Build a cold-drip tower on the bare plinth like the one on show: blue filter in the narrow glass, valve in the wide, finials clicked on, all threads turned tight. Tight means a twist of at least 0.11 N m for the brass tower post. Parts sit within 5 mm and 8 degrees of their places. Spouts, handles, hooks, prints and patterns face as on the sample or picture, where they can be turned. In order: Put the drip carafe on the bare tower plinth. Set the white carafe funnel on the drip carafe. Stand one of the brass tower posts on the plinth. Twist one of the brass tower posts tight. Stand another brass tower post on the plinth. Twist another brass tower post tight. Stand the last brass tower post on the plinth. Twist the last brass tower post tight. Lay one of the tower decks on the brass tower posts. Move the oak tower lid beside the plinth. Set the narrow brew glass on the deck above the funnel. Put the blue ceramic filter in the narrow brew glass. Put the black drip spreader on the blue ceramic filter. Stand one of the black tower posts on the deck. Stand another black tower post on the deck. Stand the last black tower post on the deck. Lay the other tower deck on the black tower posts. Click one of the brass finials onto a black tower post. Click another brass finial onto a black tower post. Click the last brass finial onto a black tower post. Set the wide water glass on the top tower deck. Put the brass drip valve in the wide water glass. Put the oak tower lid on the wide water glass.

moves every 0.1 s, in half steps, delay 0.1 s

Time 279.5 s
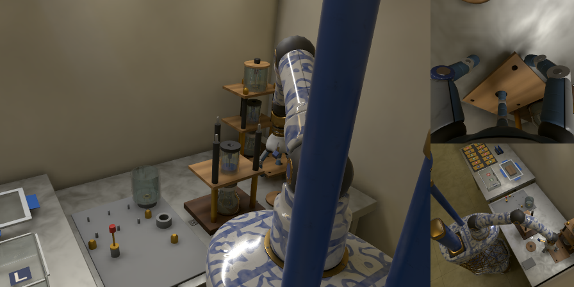C525 R558661530501600504431498572091t500446647i546526647m453527647e547545466

Rt500511499i501501499m499501499
Rt500512500
Rt500512500m499501500
Rt500511500
Rt500512500
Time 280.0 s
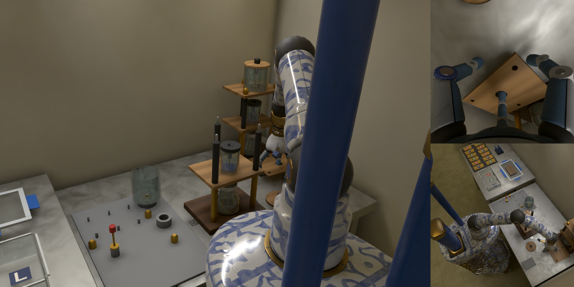C525 R558661530501600503431498572085t500458646i548528646m452528646e547545466

Rt500511500
Rt500502500i494496500m506496500
Rt500507497i482489498m518490498
Rt500503500i496497500m504498500
Rt500504500i495498500m505498500
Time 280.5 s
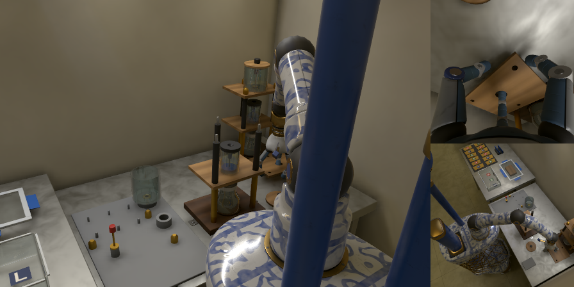C525 R558661530501600503431498572070t500470645i544523646m456524646e547545466

Rt500509498i483494498m516493498
Rt500517493i472487494m528486494
Rt500518492i469485492m531484492
Rt500514493
R500498500m531487492
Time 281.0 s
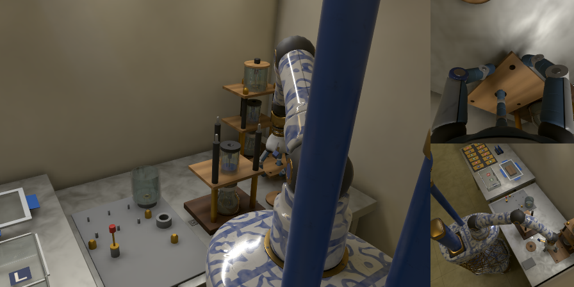C525 R558661530501600504431498572063t500478644i543521646m457521646e547545466

R500484500
R501464498t500513494i469487491
R498440496
R495418492
R490406486
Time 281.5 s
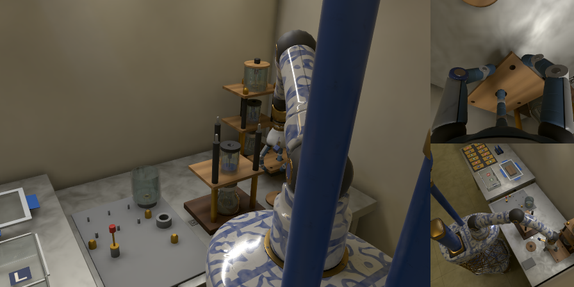C525 R558651529501600503431498572062t500478644i543520646m457522646e547537462

R484402478
R479400470
R475404465
R469408459502498501500
R466412452t500512495i468488491m531488492
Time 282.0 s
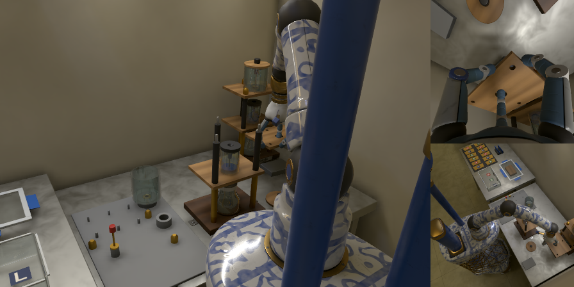C525 R552625522501600504431498572062t500478644i543520646m457522646e543519448

R463414447
R460420443
R455426440
R455430437499498502500
R452434434
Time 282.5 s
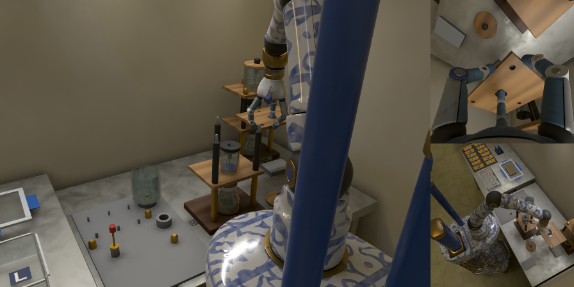C525 R541604507501600505430497571062t500478644i543520646m457522646e540504428

R450438430
R447442428500500500500i468489491m531488491
R445448427
R442454424502500501500
R441460422
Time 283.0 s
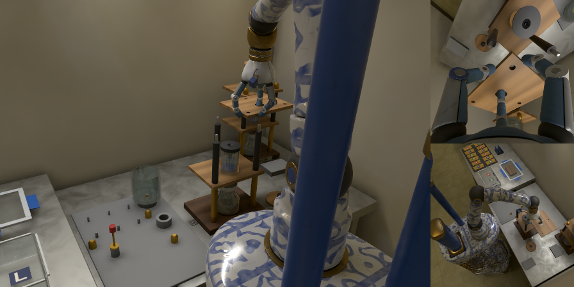C525 R527588488500600506429496571062t500478644i543521646m457522646e541496407

R440470419499498502500
R440482419
R445504427
R454524439500500500500
R470534462t500511495i467490491m532489491
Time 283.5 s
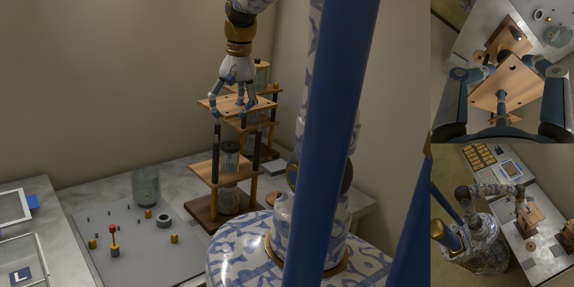C525 R512584467500600506429496570062t500478644i543521646m457522646e544494393

R486534484
R496522495
hold
hold
hold
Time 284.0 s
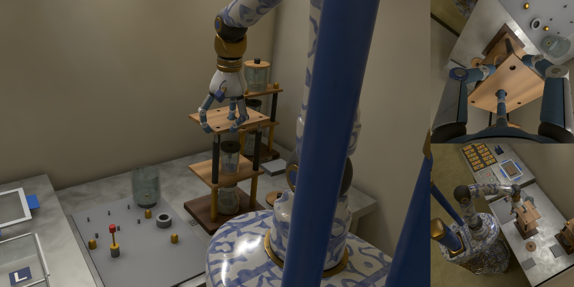C525 R509590463500600506429496570062t500478644i543521646m457522646e543494394

R499500502502500501500
R497502501502502501500
R496506500502504501500
R496508500502504501500t500510496
R497510501
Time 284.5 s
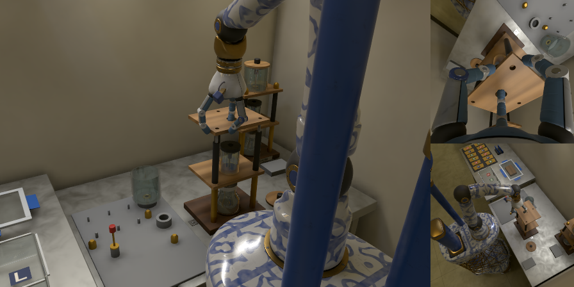C525 R508592464499600506431495572062t500478644i543521646m457522646e543494394

R500510500
R500510500i467490490m533490491
R500510500
R500510500
R500510500
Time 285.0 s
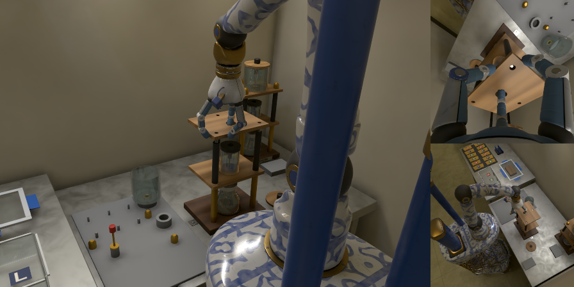C525 R508595464499600507431495572062t500478644i543521646m457522646e542494395

R500510500
R500510500t500509497
R500510500
R501510498t500508497i471488492m528487492
R501506498t500504498i486496498m514496498
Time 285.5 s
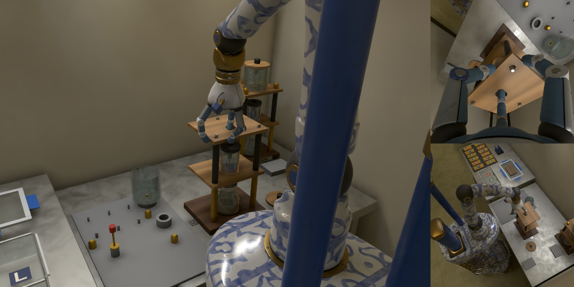C525 R508598463499600506431495572063t500478644i543521646m457522646e542494397

R500502500t500500499i500501500m500501500
Rt500499500i501501500m499501500
Rt500498500i501501500m499501500
Rt500498500i501501500m499501500
Rt500496500i503502500m497502500
Rt500483502i507507500m492506500
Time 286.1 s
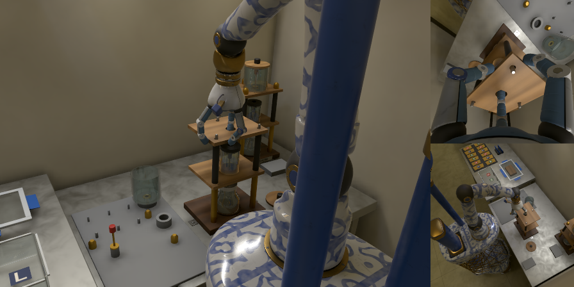C525 R508598463499600507431494572069t500475644i546522646m454524647e542494397

Rt500473502i511509500m488509500
Rt500472502i511509500m489509500
Ri506505500m494505500
Rt500491500i501502500m500501500
Ri497499500m503499500
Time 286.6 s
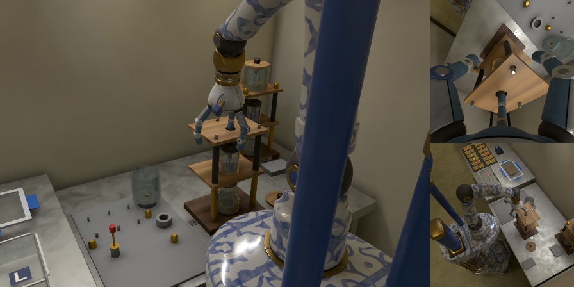C525 R508598463499600507431494572109t500444647i557532647m442533647e542494397

Ri496498500
R500498500i496498500m503498500
R500482500i496498500m503498500
R496464500t500498500i498499500m501500500
R473454490500490500500t500504500i495497500m505497500
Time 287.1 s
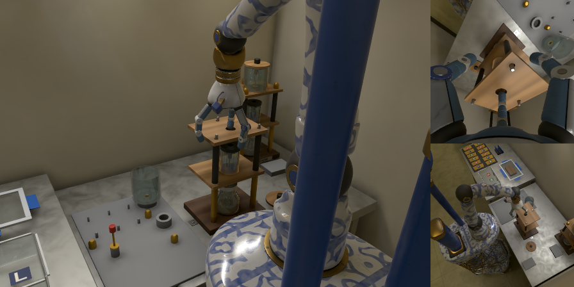C525 R508594463499600507431494572104t500442646i552530647m446531647e543494395

R445456479500478500500t500509500i491495500m509495500
R420478472499470497500i489494500m510494500
R410510470499464497500t500507500i489494500m510494500
R408532469498462499500t500504500i489494500m510494500
R409542468498462499500t500504500i490494500m510494500
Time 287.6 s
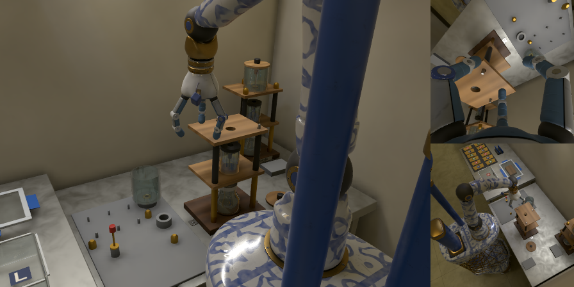C525 R487592456499600506413496550078t500452646i539522647m459524647e538495398

R411550469498462499500t500507500i490494500m510494500
R414554471498462499500t500512500i490494500m511494500
R416556472498462499500t500512500i490494500m511494500
R419560471497462501500t500512500i496498500m511494500
R419562474499462502500t500512500i495497500m505497500
